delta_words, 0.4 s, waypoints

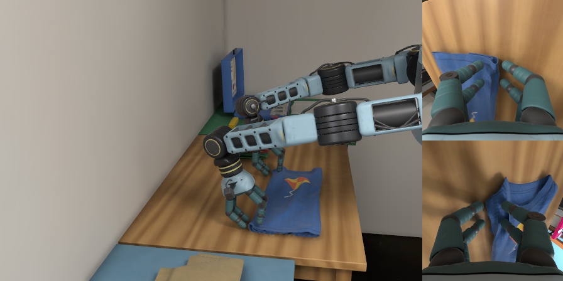R 186 599 1449, 36 93 -10, 89 -37 -25, 28, tips 18 -23 131, 19 22 131, -19 23 131, -19 -22 131. L 91 598 1109, 36 93 -10, -89 37 25, 29, tips 19 23 131, 19 -22 131, -19 -23 131, -19 22 131. Base. Camera 624, -1 33 95, 100 3 0

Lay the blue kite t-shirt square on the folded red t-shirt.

R left 7 up 2 away 2 tipaway 1 tipleft 4 open 12t500494500i500506500m500506500r500494500 L left 7 up 2 away 2 tipaway 1 tipleft 4 open 12t500505500i500494500m500494500r500507500 B500500500
